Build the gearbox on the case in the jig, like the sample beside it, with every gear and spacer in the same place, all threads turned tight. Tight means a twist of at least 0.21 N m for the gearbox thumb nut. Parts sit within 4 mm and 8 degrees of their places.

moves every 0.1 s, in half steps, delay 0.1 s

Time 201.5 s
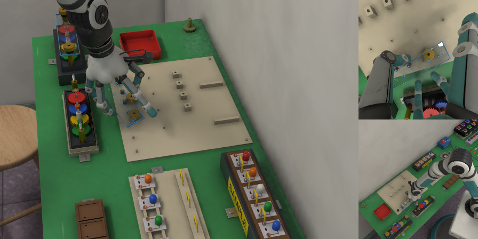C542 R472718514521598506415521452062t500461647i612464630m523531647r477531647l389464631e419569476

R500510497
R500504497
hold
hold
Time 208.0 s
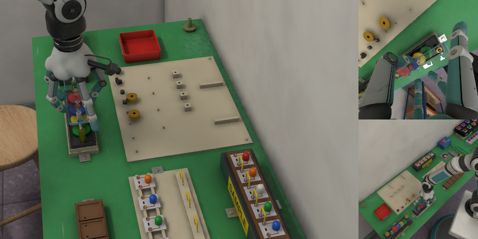C542 R449703496498600502403498477051t500466647i602467638m519526647r480526646l399467638e403558459

R498508499
R500506497
hold
R501500498
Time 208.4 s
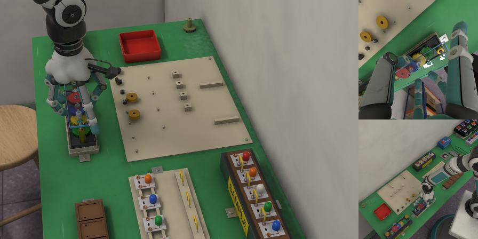C542 R449705496498600502403498477051t500466647i602467638m519526647r480526646l399467638e404559460

hold
hold
hold
R500500497
R500504497
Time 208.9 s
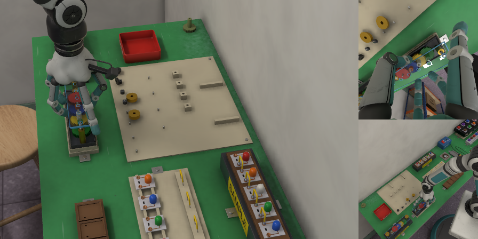C542 R449706496498600502403498477051t500466647i602467638m519526647r480527646l399467638e405559460

R500506497
R498508499
R498508499
R500508497
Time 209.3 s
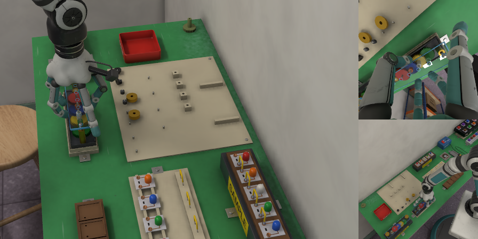C542 R449707496498600502403498477051t500466647i602467638m519526647r480527646l399467638e406560462

R500506497
R500504497
hold
hold
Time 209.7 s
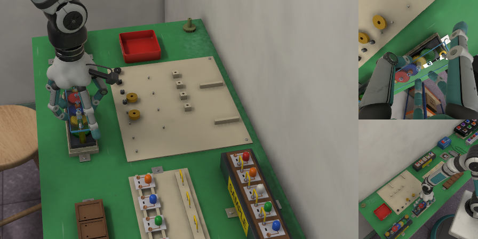C542 R449709496498600502403498477051t500466647i602467638m519526647r480527646l399467638e407560462

R498502499t500504499i504499497m500497500r500498500
R498502499502502501500t500501500i501500499m500499500r500499500
Rt500499500i500499500m500501500r500501500
R500500497500502500500i500499500
Rt500499500i501500499m501501500r499501500
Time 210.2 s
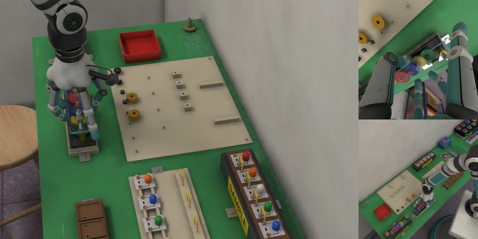C542 R449709496497600503403498478052t500465647i601467639m519527647r480527646l399467638e407560462

R500498497500502500500t500499500i501500499
R500494497t500497500m502502500r498502500
R500488497t500495500i504499497m504505500r496504500l496499498
R500480497i508498494r497504500l493498495
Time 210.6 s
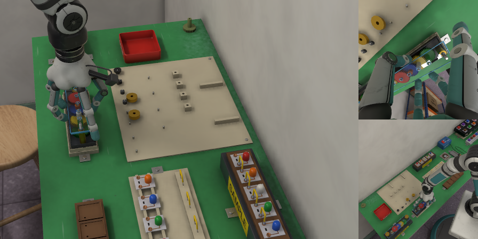C542 R449709496497600503402498479055t500463647i601467639m520528647r479528646l399467638e407560462

R500474497t500498499i509498493l492497494
R498476499i507498494l493497494
R498484499
R500492497i502499498
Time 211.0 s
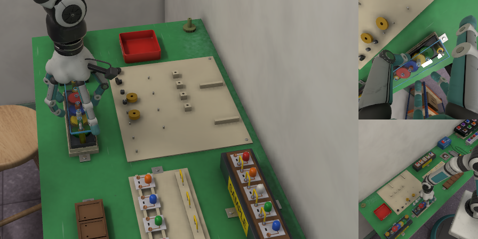C542 R449704496497600503402498479064t500459646i610464632m523532647r476532646l390464632e403558460

Ri502499498l498500499
Ri502499498l499500499
hold
R500498500t500501500m498498499r501499500
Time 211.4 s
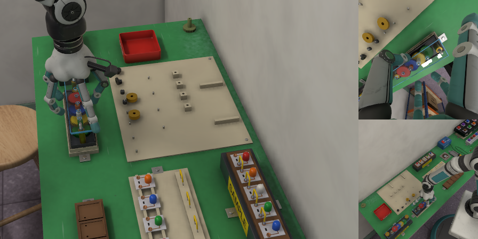C542 R449703496497600503402498479065t500459646i612464630m524533647r476532646l387464629e403558459

R500492500t500504500m496495499r503496500
R502484501
R507476513501496498500t500504500m498496500r503496500
R516474528501492498500t500504500m498497500r503496500
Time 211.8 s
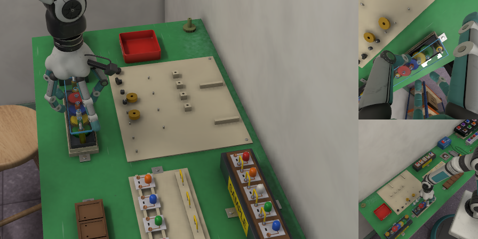C542 R450701497497600503402498479056t500463646i613463629m520528646r479529646l391465633e401558458

R523482547500488500500t500504500m498497500r503496500
R531492561500486500500t500504500m497497500r503496500
R534500569500484500500t500504500m498497500r503496500
R536504570500484500500t500504500m498497500r503496500
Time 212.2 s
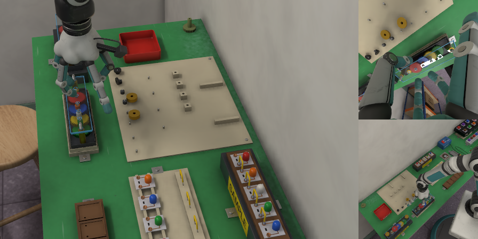C542 R454698506498600503404499471048t500467646i613463629m518525646r482525647l391465633e404559462

R535510567502484501500t500504500m498496500r503496500
R534512566502484501500t500504500m498497500r503496500
R534514566501484498500t500504500m497497500r503496500
R534516566501484498500t500504500m497497500r503496500
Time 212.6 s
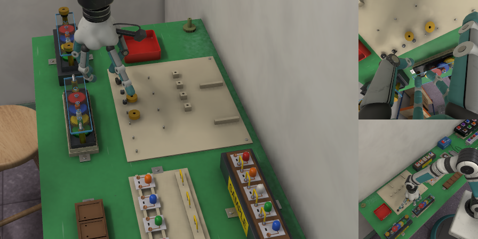C542 R462700522497600502409498459037t500472646i613463629m516522646r485520647l391465633e412565472

R532520565501486498500t500504500m497496500r503496500
R532522562501486498500t500504500m498496500r503496500
R525524551501488498500t500504500m498496500r503496500
R518524538501490498500t500504500m497496500r503496500
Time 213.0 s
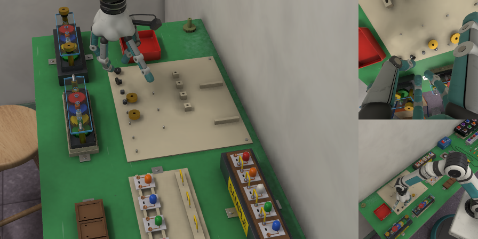C542 R469705536497600501414498449027t500477646i613463629m513518646r488516647l391465633e419572482

R512520520501494498500t500504500m497496500r503496499
R505516507t500504500m497496500r504495499
R500512500t500504500m497496500r503496500
R498510499500500497500t500504500m497496500r503496500
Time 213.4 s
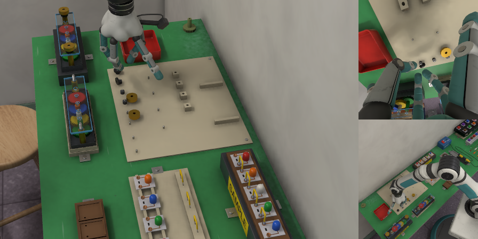C542 R472710542498600501416499445016t500482646i613463629m510513647r492511646l391465633e423577487

R500516497t500504500m497496500r503496500
R498522496t500504501m497496500r504495501
R500524497t500504500m496495499r504495502
R498522499t500505500m495494501
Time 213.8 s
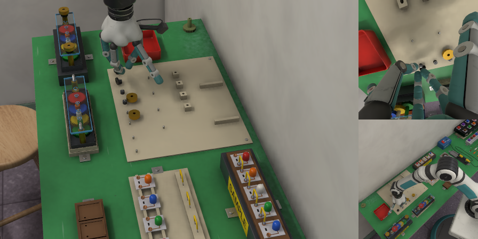C542 R472715542499600501416499445006t500488647i613463629m508509648r494506649l391465633e424580489

R498516499498500499500t500506500m494494501
R500510497t500505500
Rt500502499m494495498r505496498
R500500497501500498500t500506496i499500501m492491495r508493495l497499497
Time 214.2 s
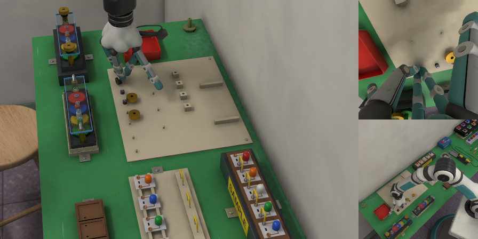C542 R472718542499600500416499445000t500493647i613463629m506506651r494505651l391465633e425581491

R497498497t500504497i496501503m493494496r507495496l500499500
R494498495i495502504l501500501
R491498492i496501503
R488498490i494502505m494496497l501501501
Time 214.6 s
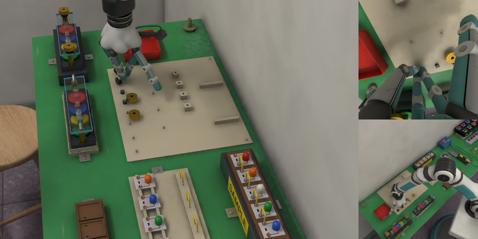C542 R471718542500600500416500445000t500492647i609465633m506504650r495502649l392465634e425581490

R488496490t500504498
R489498491i495502504r505498498
R492498491m494496497
R495498493t500504497r505499498
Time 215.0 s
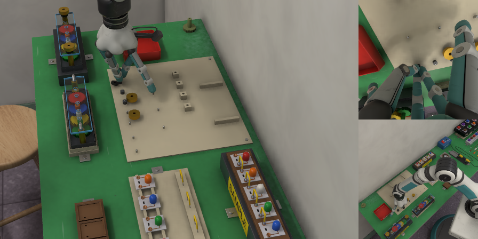C542 R469718541500600500416500445000t500492647i603466637m507504650r495502649l393466635e423580490

R497498495
R497498497m495496497
Rt500503498
R500498497498500499500
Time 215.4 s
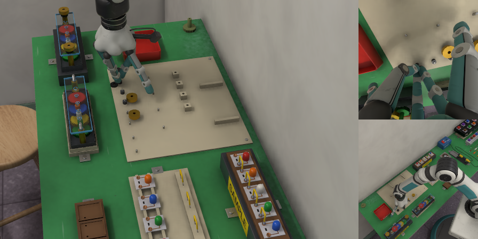C542 R468718540500600500416500445000t500491647i602467638m507503650r495502649l393466635e423579489

R500498497
Rr505500499
R500496497t500503498m496496498
R500490497t500498499i503499498m499500499r501505500l499499499
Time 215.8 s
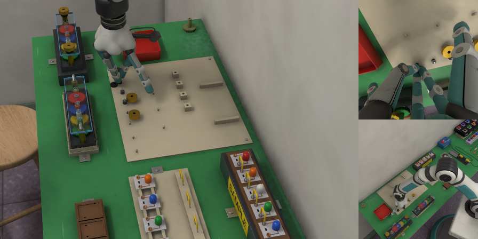C542 R468718540500600500416500445000t500491647i602467638m507503650r495502649l393466635e423579490

R500484500t500489500i507498494m505509499r499508498l496498496
R497474510502502501500t500484500i510497492m509514497r491518497l495498495
R494468526502506501500i508497493m509514497l495499495
R490472541500510500500t500494500m505511498r490515499
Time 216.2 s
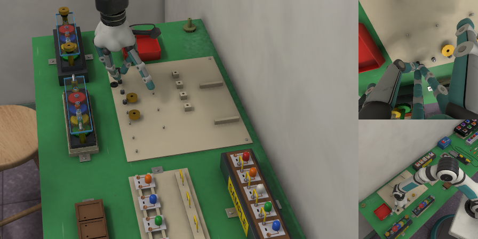C542 R468715541500600500416500446012t500481646i608465633m511508649r494507648l391464632e422578489

R489480548500512500500r496506500
R493492541500510500500i502499498m500503500
R494502526500506500500i503499497m499501500
R496506512t500501500
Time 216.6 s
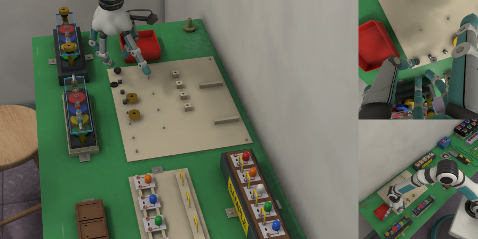C542 R466711551500600500412500452033t500475646i611464631m515519647r486520647l387464629e420579492

R497504503i501500499r500499500
R500502497i501500499
R500500497t500501500m499500500
hold
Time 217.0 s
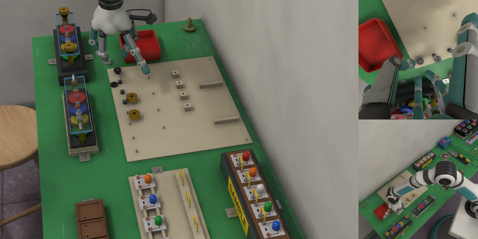C542 R466713552500600500412500453032t500476646i611464631m515519647r486520647l387464629e420580493

hold
hold
R500498497
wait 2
R500502497
R501508496
R503516493
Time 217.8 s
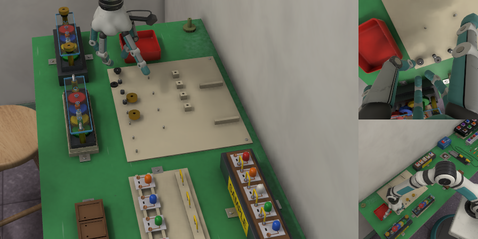C542 R466713552500600500412500453031t500477646i611464631m514519647r486519647l387464629e420580493

R506522489
R504526488
R502526491
R501520496
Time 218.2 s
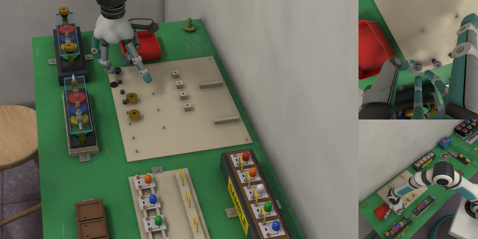C542 R467719551500600500412500453031t500477646i611464631m514519647r486519647l387464629e422583495

R501510498
R500504497
hold
hold
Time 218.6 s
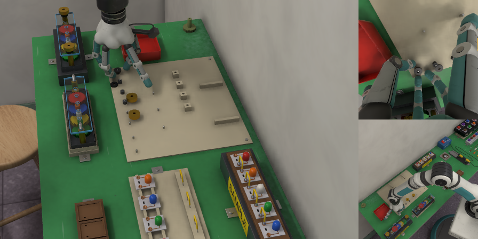C542 R467721551500600500412500453031t500477646i611464631m514519647r486519647l387464629e423584496

hold
Rt500503500m498497500r502497500
Rt500504500m497496500r503496500
Rt500504500m497496500r503495500
Rt500504500m497496500r503495500
Rt500504501m497496500r504495500
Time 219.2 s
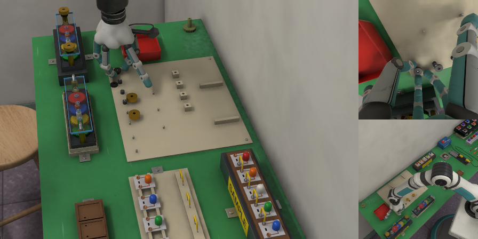C542 R467721551500600500412500453024t500481646i611464631m511516647r488516647l387464629e423584496

R500498497t500504501m497496500r504495500
Rt500505500m497495500r504495499
Rt500503498i501500499m498498498r502497498l501500501
R500494497i499500500l502500502
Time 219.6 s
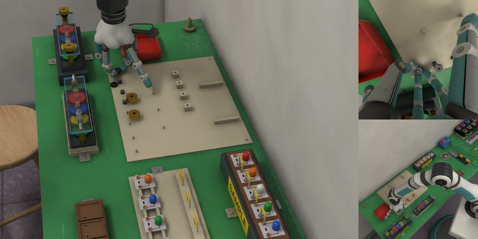C542 R467721551500600500412500453016t500484648i611464631m509512648r491512648l387464629e423584496

R500488497i499500501l503501503
R500472497r502498498l504501504
R500456497i501500499l505501504
R490440490500506500500
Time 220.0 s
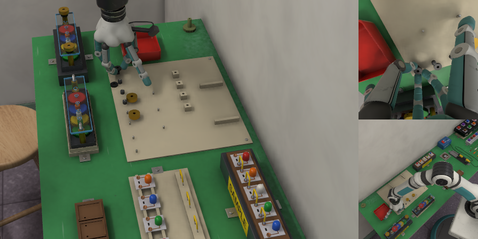C542 R467719550500600500412500453016t500484647i609465633m509513646r490512647l390464632e422583495

R476430475500512500500
R462428459500518500500i498501501m499498500l501501501
R447432442500524500500i497501502
R436444433500528500500
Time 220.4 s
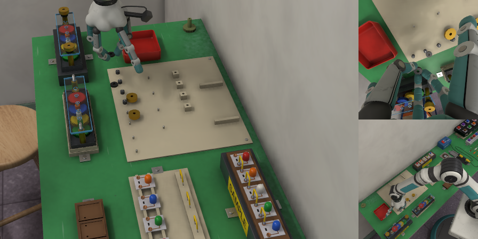C542 R462705546500600500408500460016t500484647i608465633m509513647r490512647l394465635e416573486

R431456429500530500500
R436470433499530502500
R446482443499526502500
R458494456499518502500
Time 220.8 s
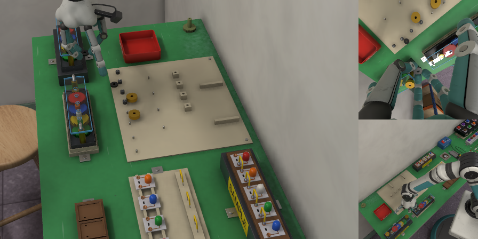C542 R449695531501600500402501481016t500484647i606466634m510513647r491512647l394466635e404562472

R471506469499512502500
R484510482499508502500
R495510491
R498506496
